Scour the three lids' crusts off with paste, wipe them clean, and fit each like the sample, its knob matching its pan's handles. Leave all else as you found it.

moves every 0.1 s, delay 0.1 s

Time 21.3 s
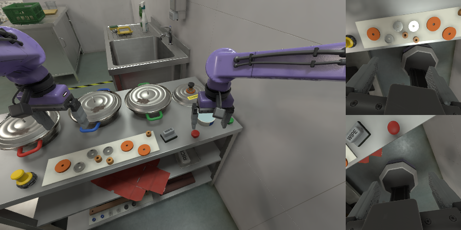C544 R529597336500600500600500504094e581518274 L420584324500600500600500504094e457509252

hold
R500498500 L500498500
R500492500e500492500 L500492500e500492500
R500483500e500483500 L500483500e500483500
R500473500e500474499 L500473500e500475499
R500467499e500471498 L500467499e499471499
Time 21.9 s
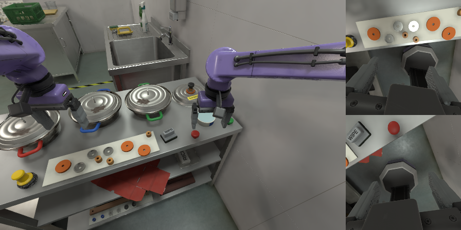C544 R529597336500600500600500504094e581518274 L420584324500600500600500504094e457509251

R500466499e500470498 L500466499e499471499
R500469500e500471499 L500469500e500471499
R500471500e500471500 L500471500e500471500
R500471500e500471500 L500471500e500471500
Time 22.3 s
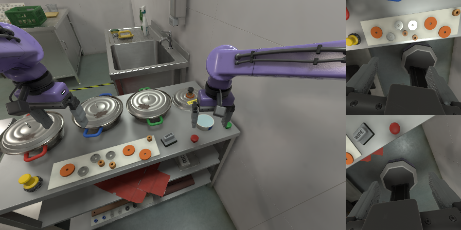C544 R529596336500600500600500504094e581517274 L420582324500600500600500503094e457509251

R500471500e500471500 L500471500e500471500
R500472500e500471501 L500472500e500471500
R500478500e500473502 L500478500e501472502
R500487500
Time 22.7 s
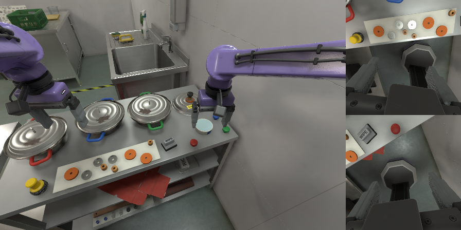C544 R529596336500600500600500504094e581517273 L420582324500600500600500504094e457509251

hold
L500499500
hold
hold
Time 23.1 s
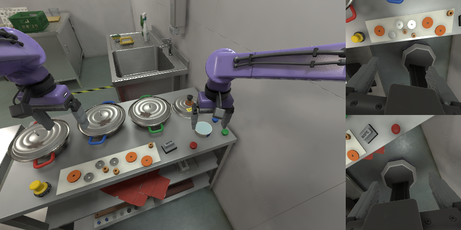C544 R529598336500600500600500504094e581518274 L420585324500600500600500504094e457509252

hold
hold
R500499500 B500500502
B500500508
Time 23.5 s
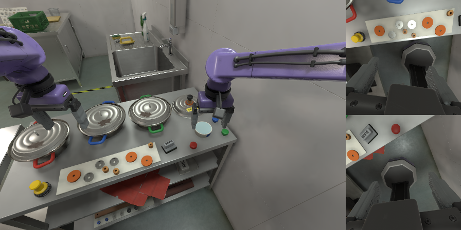C544 R529597336500600500600500504094e581518274 L420584324500600500600500504094e457509252

B500500518
B500500529
R498500500 L498500499 B500500538
B500500547
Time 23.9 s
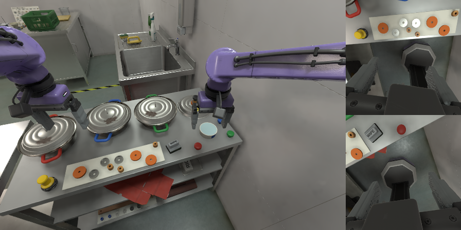C544 R529597336500600500600500504094e581518273 L419584324500600500600500504094e457509252

R498500500 B500500555
B500500563
L499499499 B500500569
R499499500 B500500575
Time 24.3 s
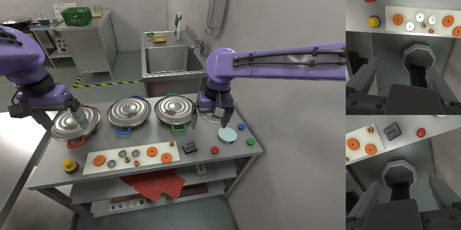C544 R529597336500600500600500504094e582518272 L419584324500600500600500504094e458509253

B500500580
B500500584
B500500586
B500500588
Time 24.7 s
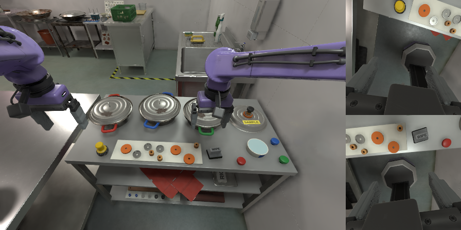C544 R529597336500600500600500504094e582518272 L419584324500600500600500504094e458509253

B500500588
B500500588
B500500586
B500500584
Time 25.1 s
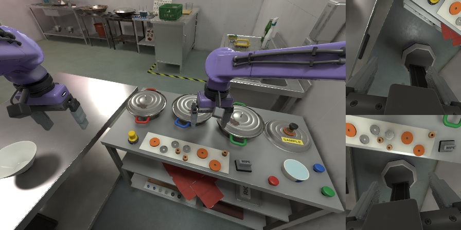C544 R529597336500600500600500504094e582518272 L419584324500600500600500504094e458509253

B500500579
B500500574
B500500567
B500500561
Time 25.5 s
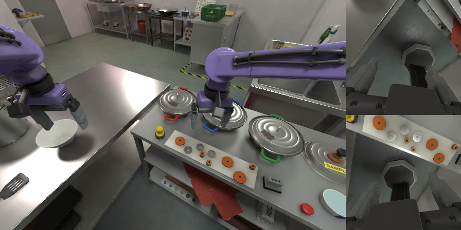C544 R529597336500600500600500504094e582518272 L419584324500600500600500504094e458509252

B500500553
L501500500 B500500545
B500500535
R501500499 B500500526
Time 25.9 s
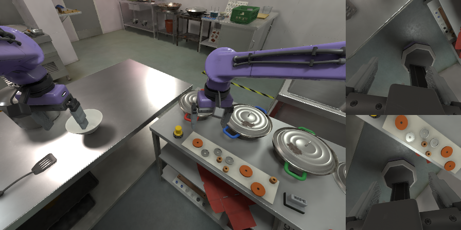C544 R529597336500600500600500504094e581518273 L419584324500600500600500504094e458509252

R502500499 L501500501 B500500516
L502500501
R502500500 B507500501
B519500499
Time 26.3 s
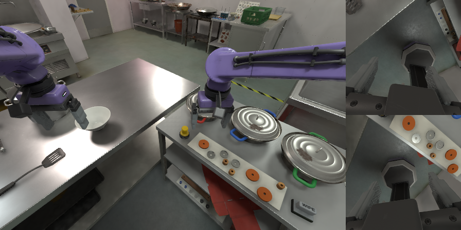C544 R529597336500600500600500504094e581517274 L420584324500600500600500504094e457509252

B534500499
B545500500
B555500500
B563500500
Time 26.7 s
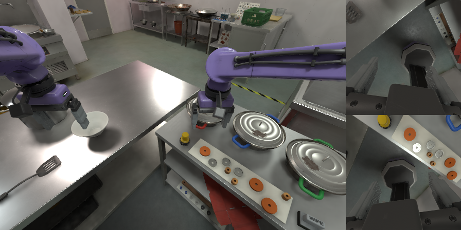C544 R529597336500600500600500504094e581518272 L420584324500600500600500504094e457509250

B568500500
B569500501
B568500501
B564500500
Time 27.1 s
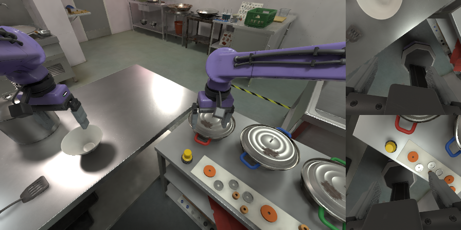C544 R529597336500600500600500504094e581517270 L420584324500600500600500504094e457509248

B558500500
B549500500
B538500500
B525500500
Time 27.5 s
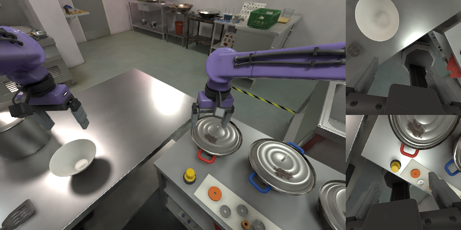C544 R529597335500600499600500504094e581517271 L420584324500600500600500504094e457509249

L500498496 B512500500
B503500494
B499500481
R501499497 B499500464
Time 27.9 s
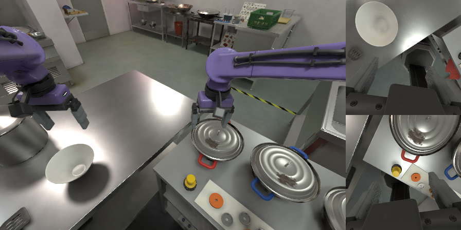C544 R529597336500600500600500504094e581517274 L420584324500600500600500504094e457509251

L502500501 B500500449
R503501502 L503500503 B500500438
B500500429
L502499500 B500500424
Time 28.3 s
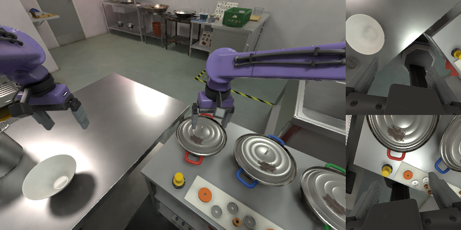C544 R530597335500600500600500504094e579517275 L420584324500600500600500504094e456509250

R501499498 B500500421
B500500423
B500500427
R500500500 B500500435
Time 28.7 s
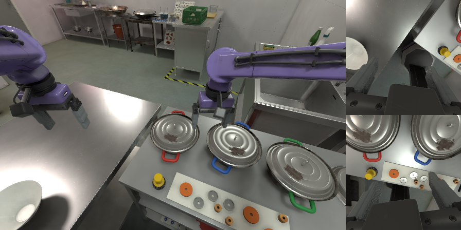C544 R530597336500600500600500504094e579518276 L420584324500600500600500503094e456509251

B500500445
L498500499 B500500459
R498499499 B500500474
hold
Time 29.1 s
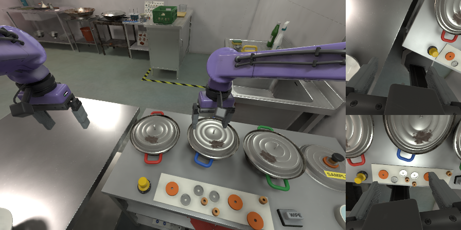C544 R530597336500600500600500504094e580517275 L420584324500600500600500503094e456509251

R497500501 L497501499
hold
hold
hold
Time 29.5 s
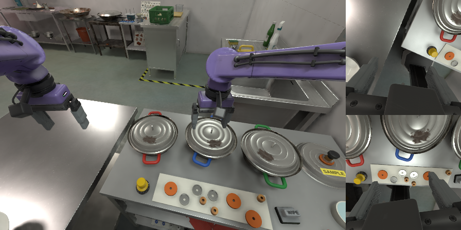C544 R529597336500600500600500504094e581517274 L420584324500600500600500504094e457509252

L501499500
hold
hold
hold
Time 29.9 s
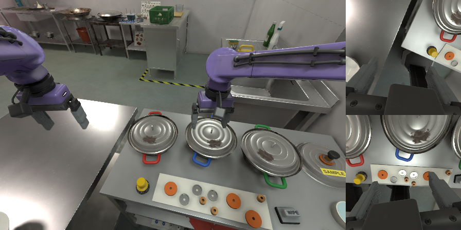C544 R529597336500600500600500504094e581518274 L419584324500600500600500504094e457509252

hold
L500503498499500500500
L501509496496501499500e494499503
L502518491492502498500e486498507
L504528486487503497500e477498511
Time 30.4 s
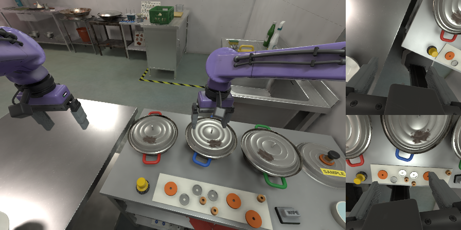C544 R529597336500600500600500504094e581518274 L419585324500600499600500503094e457509252

L506537480482504497500e469498515
L508545475479506497500e461500519
L510549470476509496500e453502523
L512551466476512496500e445506525
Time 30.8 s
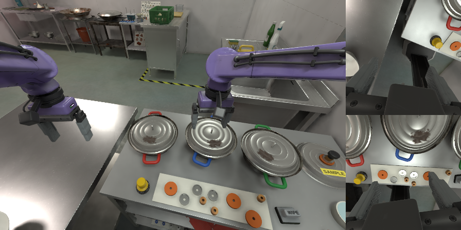C544 R529597336500600500600500504094e581517274 L421595319503598483600497500094e448508256

L512550465476514496500e438511527
L513548466478516496500e432518526
L513544469482518496500e428525526
L513541474487519496500e426532522
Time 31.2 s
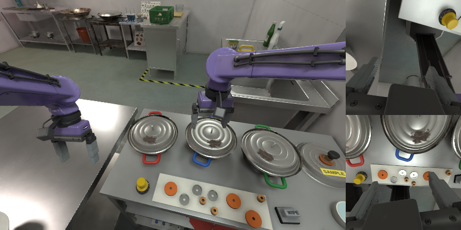C544 R529597336500600500600500504094e581518274 L425611308502590457599491488094e430511264

L512537482493519496500e425539518
L511533490499517495500e425545513
L509529500505514495500e427551506
L506524509511510495500e431554499
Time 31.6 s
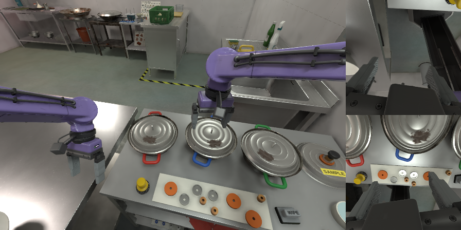C544 R529597336500600500600500504094e581517274 L429623301496585447594485469094e407522271

L502520517516506496500e436557492
L498515524520501496500e442556485
L493511528522497497500e448555479
L487507531523492498500e455552475
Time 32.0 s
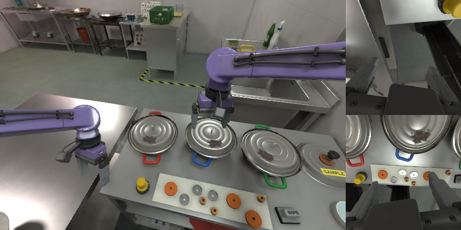C544 R529597336500600500600500504094e581517274 L430630305496591459590485458094e387539270

L482503531523489499500e462548472
L478500529521487500500e469542471
L476498525519487501500e476535472
L476497521516488502500e482529476
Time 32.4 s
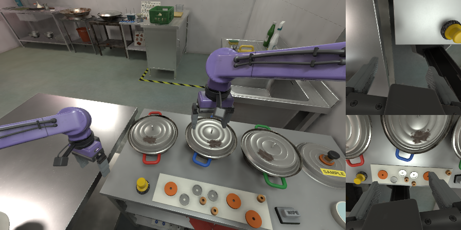C544 R529597336500600500600500504094e581518274 L426632314501598482593493464094e374554262

L479496516513490502500e487522480
L484497511509492501500e491516485
L490498507506495501500
hold
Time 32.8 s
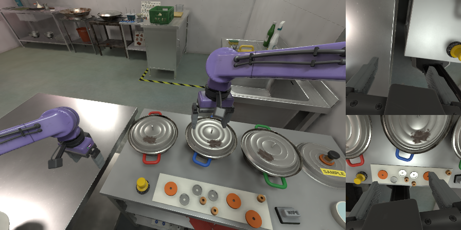C544 R529597336500600500600500504094e581518274 L419631320500600497597499475094e369562255

hold
hold
hold
R500501500
R497504500500499499500
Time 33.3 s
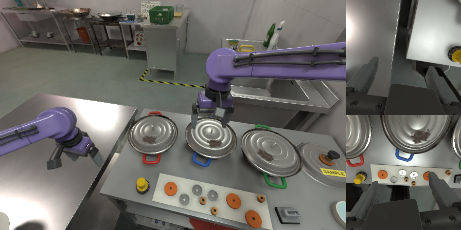C544 R529597336500600500600500504094e581518274 L417631321500600500597500478094e368563254

R491512500500498496500e493506511
R482522500499496493500e486511522
R472533499499494491500e480519532
R461543497499492490500e473526540
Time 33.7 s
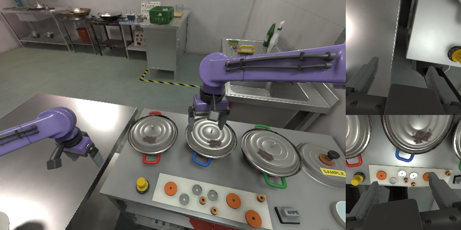C544 R526601336505600500600496506094e579519277 L417631321500600500597500477094e368563254

R449552493500490490500e467535546
R438558486500488492500e463544548
R428561478501488496500e460553548
R420560470501488500500e460560544
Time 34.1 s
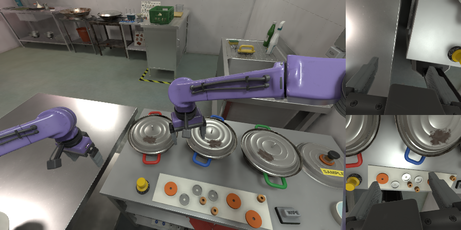C544 R511617334516599500597485517094e569528290 L418631321500600500597500477094e368563254

R416555463501490504500e461564538
R416547458500491508500e463565530
R421538456500494511500e467561522
R430528458499496512500e472555515
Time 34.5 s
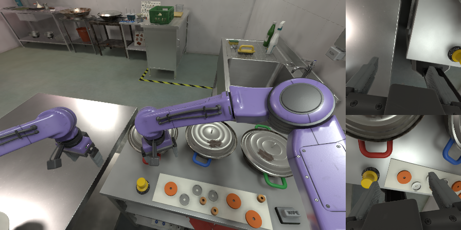C544 R486634323513599501595487527094e557547303 L418631321500600500597500477094e368563254

R442519463499499511500e478545509
R457511472499500509500e484536506
R473506482499500506500
hold
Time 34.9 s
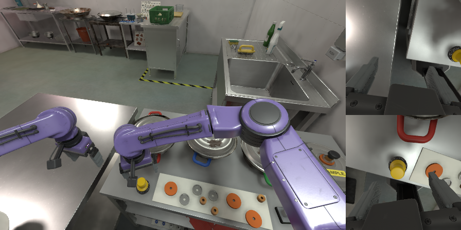C544 R468640312502600501596498529094e548562307 L418631321500600500597500477094e368563254

hold
R499500499
hold
hold
R501517500500500500465
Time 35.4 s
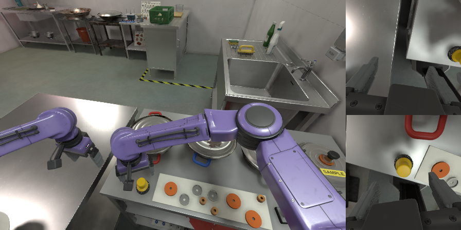C544 R466641310500600500596500530094e547565307 L418631321500600500597500477094e368563254

R502533500e500520502
R502548500
R501551500500500501500
R501545500
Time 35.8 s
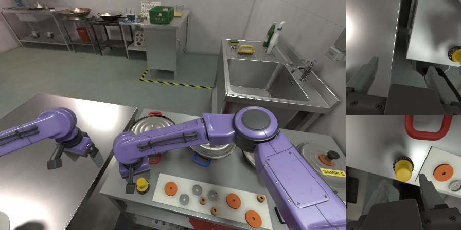C544 R466648310500600500596500529059e546570308 L418631321500600500597500477094e368563254

R501536499e497520500
R500523499e498514500
R500514499500500500500e499510500 Le499504499
R500506500
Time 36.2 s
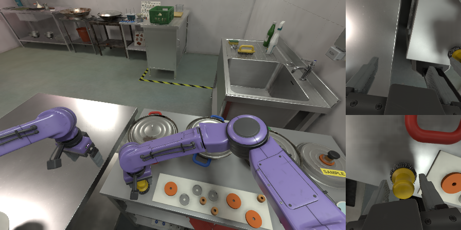C544 R466660310500600500596500529059e545576307 L418630321500600500597500477094e368563254

hold
hold
R500500500500500500460
R500499500500500500460
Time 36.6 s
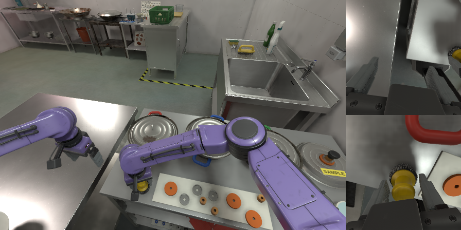C544 R466662310500600500596500529059e545577307 L418630321500600500597500477094e368564254

R500499500500500500460
R501499500500500500490
R501499500500500500490
R501499500500500500490
R502497500
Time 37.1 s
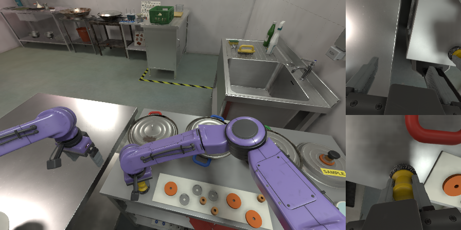C544 R466662310500600500596500529034e545577307 L418630321500600500597500477094e368564254

R509486499
R520474499e524483504
R539471498e541478504
R557477497e557479503 Le500499500
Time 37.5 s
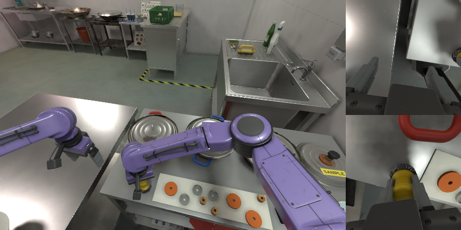C544 R470658310500600500596500530034e548575308 L418631321500600500597500477094e369564254

R570485496e567481499
R575488496e573483494
R577490496e574486488
R577491495e575489482
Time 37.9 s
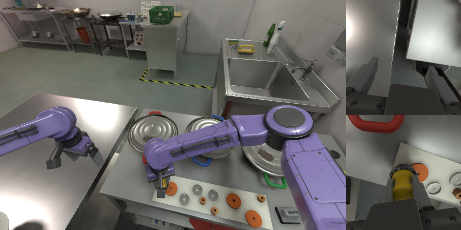C544 R490652309499600500596501529034e566568308 L418630321500600500597500477094e368564254

R577491495e575491475
R578491495e574494468
R578491496e574496460
R578491496e571500453
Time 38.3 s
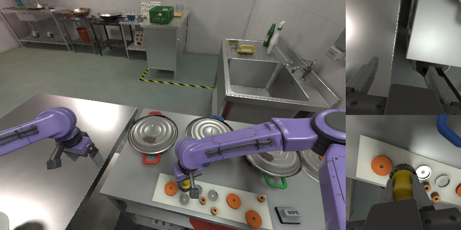C544 R514649308499600500596501530034e590566301 L418631321500600500597500477094e368564254

R577491495e571503444
R577491495e566507437
R578491495e559511430
R578491495e554515423
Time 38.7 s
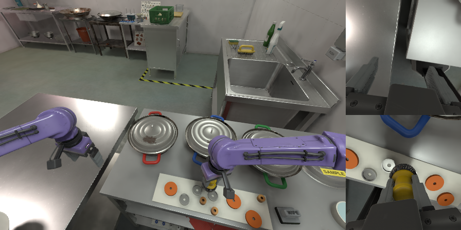C544 R537646307499600500596501529034e612566285 L418631321500600500597500477094e368564254

R578491495e545522419
R577491495
R577492492
R577492490
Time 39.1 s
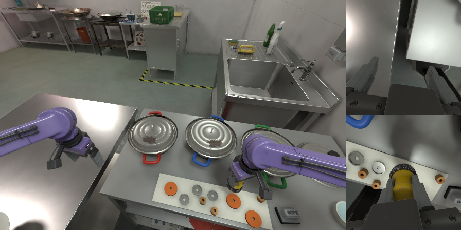C544 R561643305499600500596501530034e628572260 L417631321500600500597500477094e368564254

R576493483
R574495477
R573498471
R572501469
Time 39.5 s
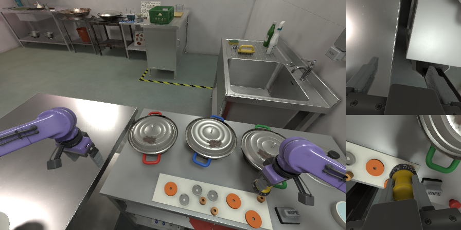C544 R584641301499600501596501530034e632582234 L417631321500600500597500477094e368564254

R573503470
R574505474e479523446
R576507479e481519460
R577508482e484517473
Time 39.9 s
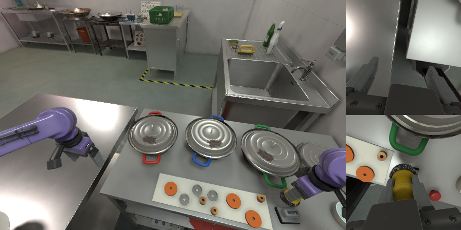C544 R607642292499600501596501530034e626590212 L418631321500600500597500477094e368564254

R578508484e487515481
R578508485e491513489
R578509485e494512495
R577509486e497510501
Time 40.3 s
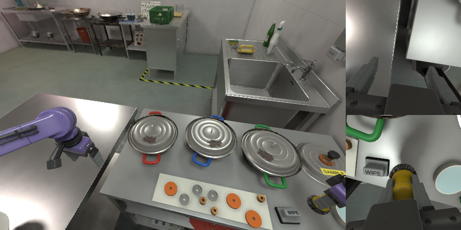C544 R630644287499600500596501530034e622595204 L418631321500600500597500477094e368564254

R577509486e500509506
R575510486e502509511
R565517488
R551524490
